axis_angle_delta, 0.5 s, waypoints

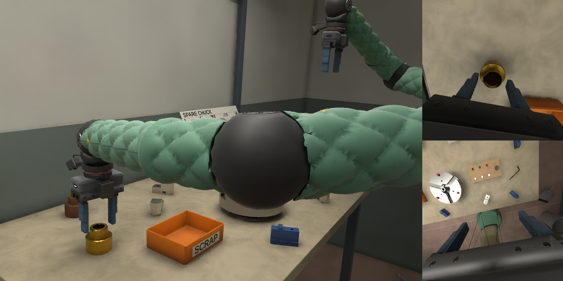R 606 -210 461, 0 0 -100, 0 -100 0, 110. L 873 564 69, 0 0 -100, -12 -99 0, 60. Base. Camera 208 1048 451, 57 -80 -21, -81 -59 5

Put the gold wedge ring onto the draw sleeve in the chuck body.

right position: 0.0 0.0 0.0; rotation: 0.81 0.58 -0.02 0.1
left position: 0.0 0.0 -0.9; rotation: 0.60 -0.75 0.29 0.1
base: 0.0 0.0 0.0
